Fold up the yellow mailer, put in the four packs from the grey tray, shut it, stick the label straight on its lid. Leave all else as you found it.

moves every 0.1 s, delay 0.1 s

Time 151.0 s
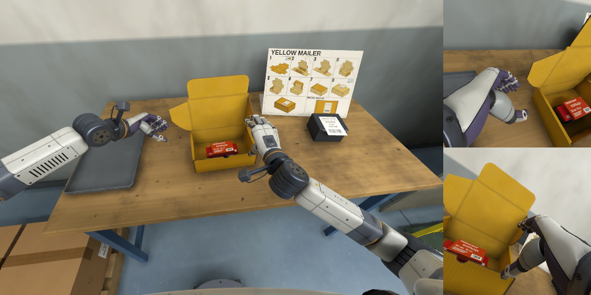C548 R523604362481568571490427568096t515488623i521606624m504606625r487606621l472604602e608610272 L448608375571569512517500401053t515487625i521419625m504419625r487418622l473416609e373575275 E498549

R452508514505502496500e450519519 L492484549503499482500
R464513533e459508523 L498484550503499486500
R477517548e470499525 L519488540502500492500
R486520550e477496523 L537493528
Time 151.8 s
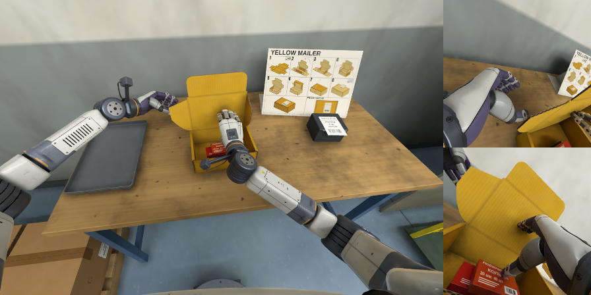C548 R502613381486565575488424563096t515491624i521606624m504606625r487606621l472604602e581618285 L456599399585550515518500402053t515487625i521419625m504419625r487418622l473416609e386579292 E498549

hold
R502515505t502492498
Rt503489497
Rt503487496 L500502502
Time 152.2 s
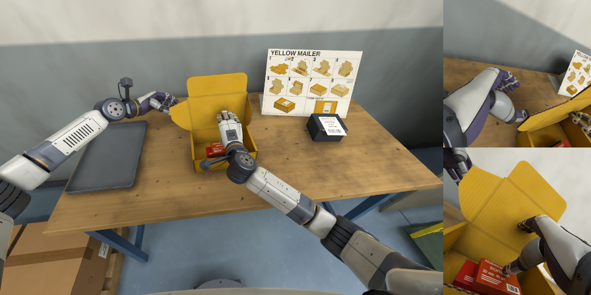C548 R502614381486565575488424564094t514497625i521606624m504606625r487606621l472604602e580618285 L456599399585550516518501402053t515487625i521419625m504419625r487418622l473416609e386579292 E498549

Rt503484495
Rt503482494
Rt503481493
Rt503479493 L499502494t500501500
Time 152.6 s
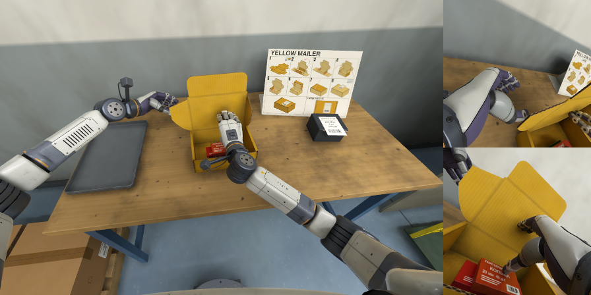C548 R502613381486565575488424564094t514496625i521606624m504606625r487606621l472604602e580618285 L456599399585550516518501402053t515487625i521419625m504419625r487418622l473416609e386579292 E498549

Rt504478492 L499502481
Rt504477491m499502500 L502502471
Rt504476491 L509501468
Rt504475490m499503499 L519502473499500500500
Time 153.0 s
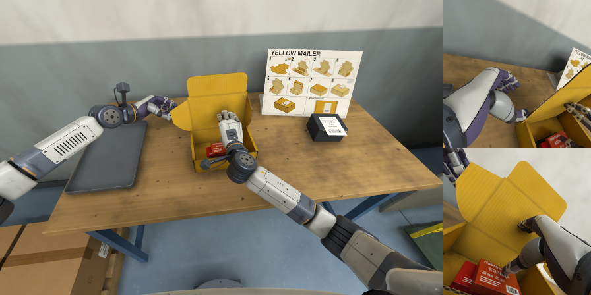C548 R502613381486565575488424563095t514495625i521606624m504604626r487606621l472604602e581618286 L456599391585550516518501402051t515485624i521419625m504419625r487418622l473416609e382578287 E498549

Rt504475489m499504499 L528502479t499504500
Rt505474489m499505499 L533502489t499505500
Rt505473488 L536502498t500503500i500501500m500501500r500501500
Rt505472487m500505499 L530502503t501498500i500502500r500503500l500503500
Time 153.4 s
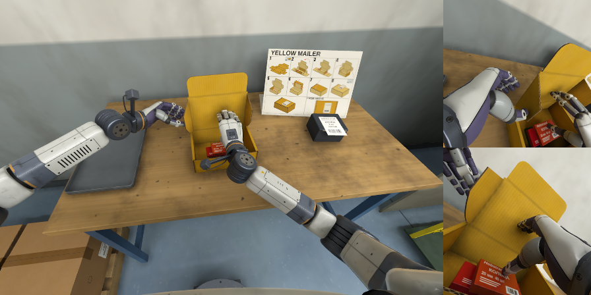C548 R502613382486564575488423563096t514494625i521606624m504604625r487606621l472604602e581618286 L467600383585550516518500402052t514486624i521419625m504419625r487418622l473416609e380579285 E498549

Rt505472487m500506499 L521501504t501491500i500504500m500502500r500505500l500505500
R502515502t505472487 L512501503t502481497i500509499m500504499r500505500l500505500
Rt504471486m500505500 L509501502t503470493i499516498m500508499
Rt505471486 L510501502t504466488i499521496m500510497
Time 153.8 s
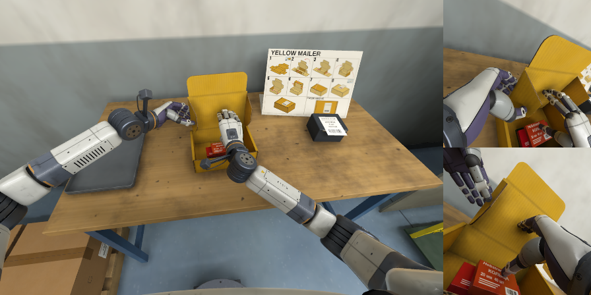C548 R502613382486564575488423563096t515492624i521606624m504605625r487606621l472604602e581618286 L474600383585550516518500402040t514476623i521420625m504420625r487423622l473421609e385583288 E498549

Rt505470486m500506500 L512501502t503478492i500517497m501508498
Rt505470485 L513502502t502485494i500521496m501512498r500507500l500507500
L515502502t501498501i501517497r500508500l500508500
Rt504470485m501508499 L515501503t501498501i500517497
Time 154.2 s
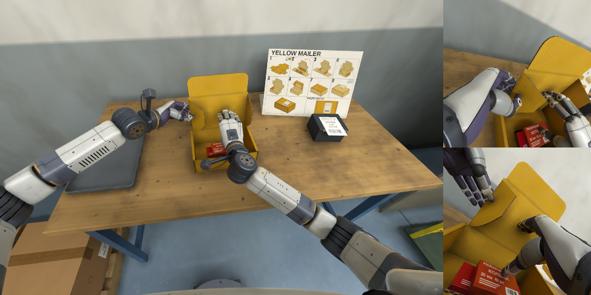C548 R503613381486563576488423562096t515492624i521605624m503604626r487606621l472604602e581619285 L476600384585550517519500402010t516452616i520428624m504427624r487427622l473425610e387584289 E498549

Rt505471486m501509499 L516502503t501499501m500508499r501504499l500506500
Rt506472486m501510499 L515502503t501498500m500506500r501503499
Rt507472486 L515502504i500511498l500504500
Ri501502499m502511498 L514502504t503491496i500515497m500507499r500502500
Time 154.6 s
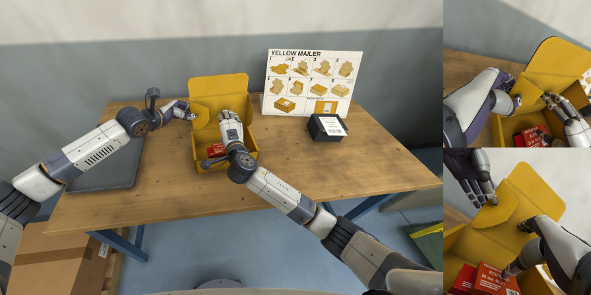C548 R503612381487564576488423563096t514490624i521605624m503604626r487606621l472604602e581619285 L478600386585550517519500402005t516452618i520432624m504432624r488432621l473432610e389585291 E498549

L512502504i500514497
Rm502511498 L511502504t503487493i500516495m500507498r500503499
Rt507472486m502511498 L511502504r500504499
Rm501511498 L511502504t503486493i500517495m501508498l500503500
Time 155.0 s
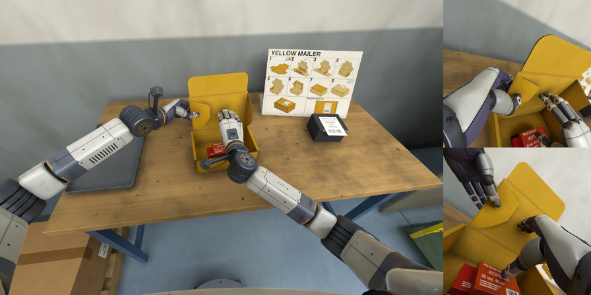C548 R503612382487564576488423563096t514489623i522607624m504605626r487606621l472604602e581618286 L480600387585550517520500402001t516451617i520435624m504435624r488434621l473434609e391585293 E498549

Rt508472486i499499501 Lt503487494i501516496r500502500
L510502500t502494498i501513497m500505499r500501500
Rt508473486m501509498 L507502498t502499500i501509498m500503499
L505502496t501500500i500505499m500502500r500501500
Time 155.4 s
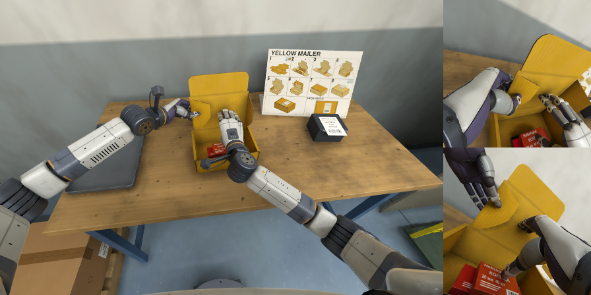C548 R503612381487564575488423563096t515488623i521606624m504607625r487606621l472604602e581618286 L480600388585550517520500402001t516451618i521435625m504435624r488435621l473436609e391586293 E498549

Rm501509498 L503502495t500499500i499501500m500501500l500499500
Rm501509498 L502502495t499501500i499499500m500499500r500499500l500497500
Rt507474486 L500502495i499501499m500501499l500498500
Rm500509498 L499503496t500501500i500502499m500502499r500501499l500497500
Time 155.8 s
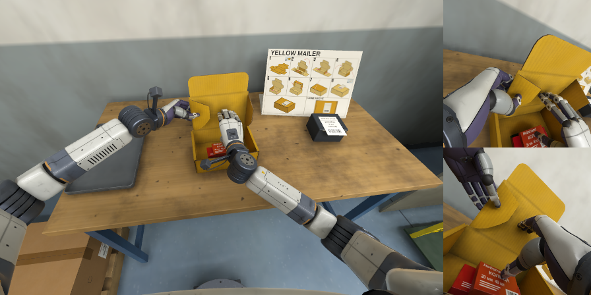C548 R502612381486564576488423563096t516488623i521606624m505606625r487606621l472604602e581618285 L479599386585550517519501402007t515452618i520429626m504430626r487431622l473435609e390585292 E498549

L497503496
L495503496t500519503i501497499m501496498r500495499l500489500
L493503496t500524505i501499499m501499498r500498499l500494500
Rt505475487m499509499 L491503498t500534504i501493499m501494498r500492499l500490500
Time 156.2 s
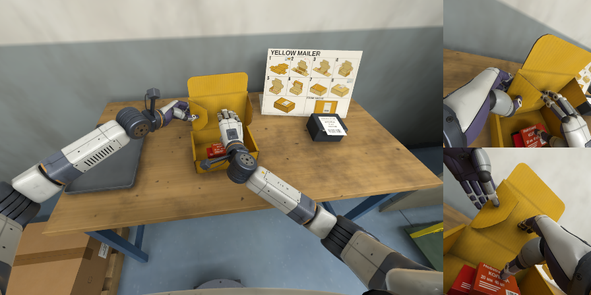C548 R502612381486564576488423563096t517487623i521606624m505606625r487606621l472604602e580618285 L478599384585550516518501402021t515461620i520424625m504424625r487425622l473428610e388585291 E498549

Rt505476488m498509499 L490502500t501528503i501498500m500498499r500496499l500497500e492494495
L489502500t501524501i501494500m500494500r501492499l500493500e492493496
Rt504477488 L490502501t500506501i500493500m500493500r500494500l500494499e493494496
Rm499505498 L490502502t500497501i500493500m500493500r500498501l500494499
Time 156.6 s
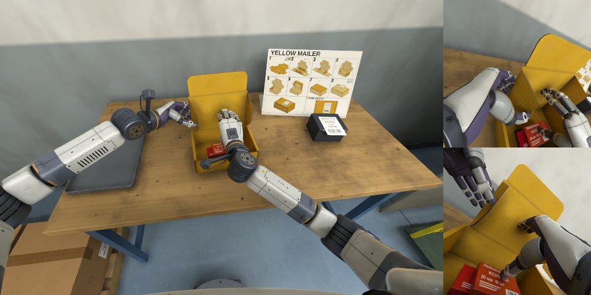C548 R502612382486565575488424564096t516487623i521606624m504611625r487606621l472604602e581618286 L475599383585550516518500402062t516495624i522416625m505418625r488418621l473421610e386583289 E498549

Rm499502499 L490502503t500488500i499504500m500501500r500502501
Rt504478489m500499500 L484502502t501478498i499514500m500508500
Rt504479489m500498500 L473502501t499500500i500506500m499505501
Rt503480490m500496501 L472502501t500494499i500504500m500501500r500503500l500502500
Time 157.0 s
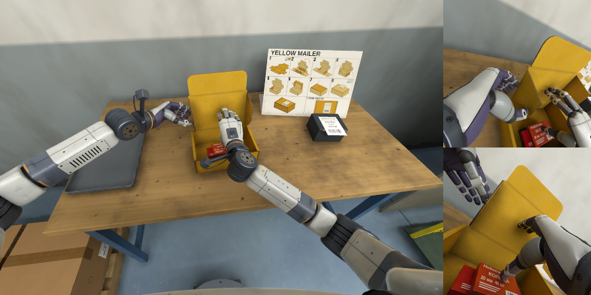C548 R502612382486565575488424564096t516487623i521606624m503613624r487606621l472604602e580618286 L470599383585550516518500402045t516480624i521420625m505419625r488418622l473417609e383582287 E498549

Rm500496501 Lt499509501i500497500m500499500r499500500l500500501
Rt503481490m500496501 L497502502r500499500
Rt503481491m501496501 Ll500499500
Rt503482491
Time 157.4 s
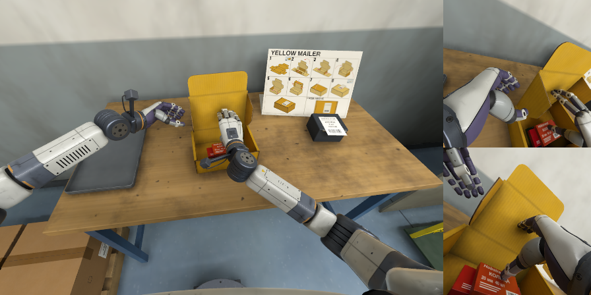C548 R502612382486565575488424564096t516487623i521606624m503608625r487606621l472604602e581618286 L465599382585550516518500402052t515486625i521419625m504418625r487418622l473416610e380579284 E498549

Rt502483492
Rt502483492
Rt503484493 L500503504
Rt503485493 L500504505
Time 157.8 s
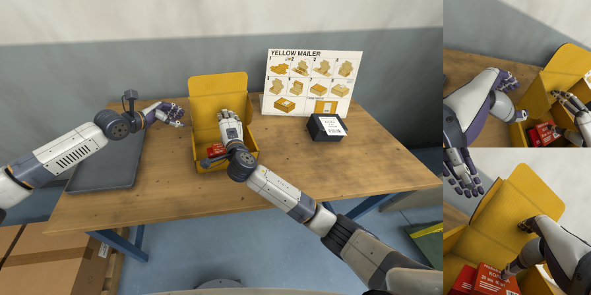C548 R502612382486565575488424564096t515488623i521606624m504606625r487606621l472604602e581618286 L465599383585550516518500402053t515487625i521419625m504418625r488418622l473416609e380579284 E498549

Rt503485493 L500505505
Rt503486494
Rt503486494m500501500
Rt503487495 L499502503
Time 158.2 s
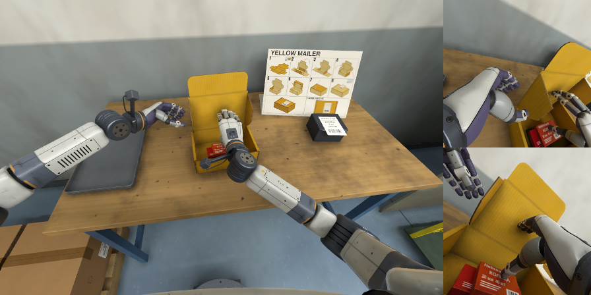C548 R502613381486565574488424564096t515489623i521606624m504606626r487606621l472604602e581618286 L465600383585550516518500402053t515487625i521419625m504418625r488418622l473416609e380579285 E498549

Rt503488495
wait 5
Rt503488495
Rm499500500
hold
hold
hold
hold
Rt503488495m500499499
hold
hold
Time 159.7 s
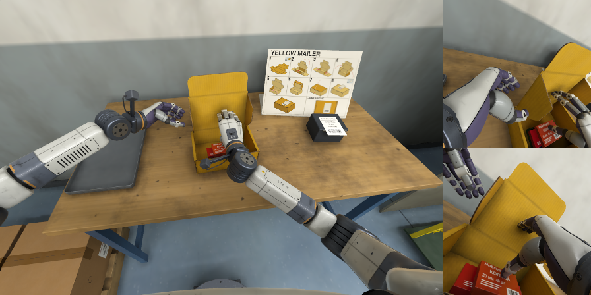C548 R502613381486565574488424564096t516490624i521606624m503606625r487606621l472604602e581618286 L464600383585550516518500402053t515487625i521419625m504418625r488418622l473416609e380579285 E498549

Rt502489496m500501501
hold
hold
Rt503489496m501501500
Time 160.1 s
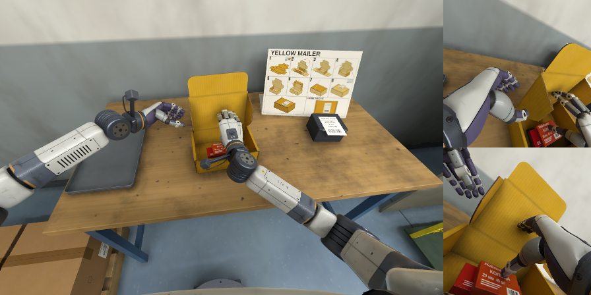C548 R502613381486566574488424564096t516491624i521606624m503606625r487606621l472604602e581618286 L464600383585550516518500402053t515487625i521419625m504418625r488418622l473416609e380579285 E498549

hold
Rt503489496
hold
Rt503490496
Rm500501499
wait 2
Rt502491496
hold
Rm500500501
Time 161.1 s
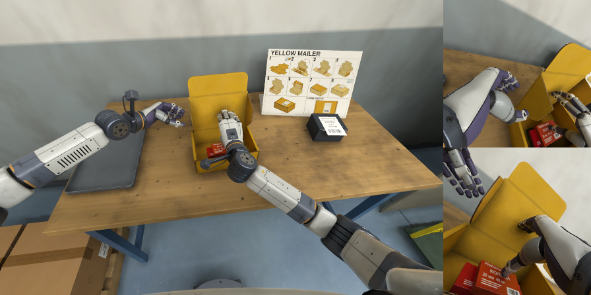C548 R502613381486566574488424564096t516492624i521606624m504607625r487606621l472604602e581618286 L464600383585550516518500402053t515487625i521419625m504418625r488418622l473416609e380579285 E498549

Rt503491497m500499501
Rt503492497
L498501503t500505500i500495500m500496500r500496500l500495500
L486497509499500504500t500512500i500489500m500489500r500489500l500492499
L472490517498500509500l500493499
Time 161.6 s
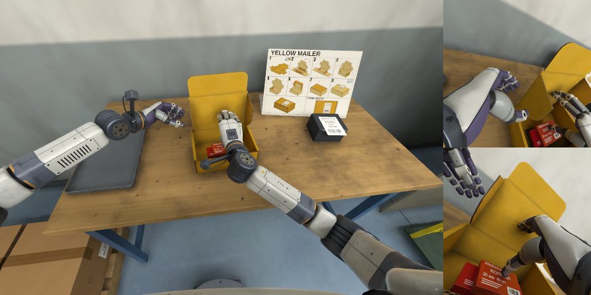C548 R502613381486565574488424564096t516493624i521606624m504606626r487606621l472604602e580618286 L464600383585550516518500402055t515488625i521418625m504418625r488417622l473415609e380579285 E498549

L470481525497500515500i500493500
L481476528496500517500
L496472531496500519500l500499500
Rm500501500 L504470532496499519500l500499500
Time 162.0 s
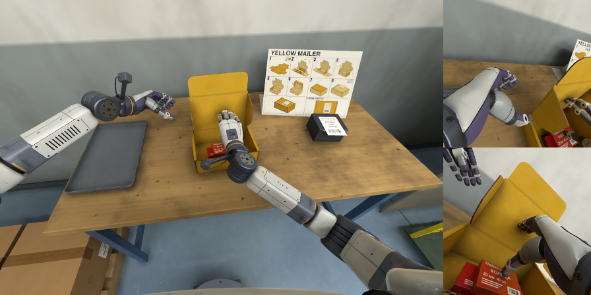C548 R502613381486565574488424564096t516493623i521606624m504606626r487606621l472604602e581618286 L455594391576564514518500402076t515499625i521408625m504408625r488407622l473408608e380572289 E498549

L509469533496499519500l500498499e528468538
L510470532496499519500
L514471530497500520500
L520473528497500519500
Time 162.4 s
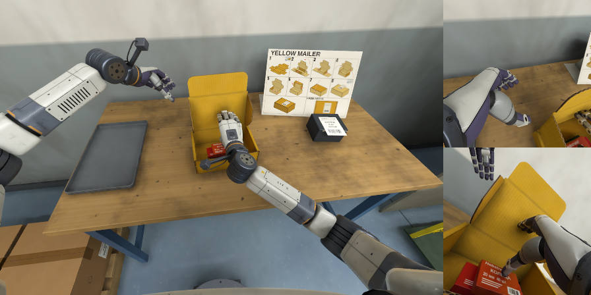C548 R502614381486565574488424564096t516493623i521606624m504606626r487606621l472604602e580618286 L456582402557582510519499402076t515499625i521408625m504408625r488407622l473408608e391560304 E498549

Rm499501499 L529479523496500519500
L537484518496499519500
L543490512496499519500
L544494509497500519500
